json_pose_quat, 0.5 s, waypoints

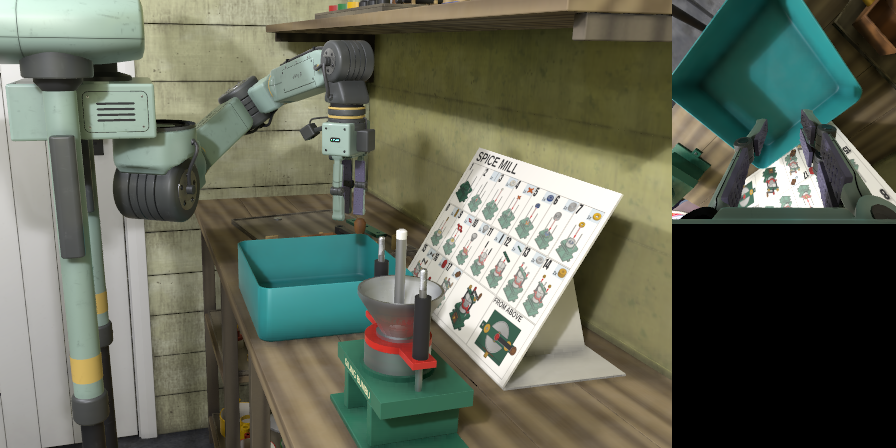R 539 -51 177, 0 -1 -100, 69 73 -1, 42. Base. Camera 194 -1147 448, 28 93 -25, 96 -28 1
{"arm": {"position": [0.539, -0.051, 0.177], "rotation": [0.004, 0.369, 0.929, -0.005], "gripper": 0.042}, "base": [0.000, 0.000, 0.000]}

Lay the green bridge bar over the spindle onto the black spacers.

{"arm": {"position": [0.602, 0.133, 0.140], "rotation": [0.002, 0.494, 0.870, 0.000]}}
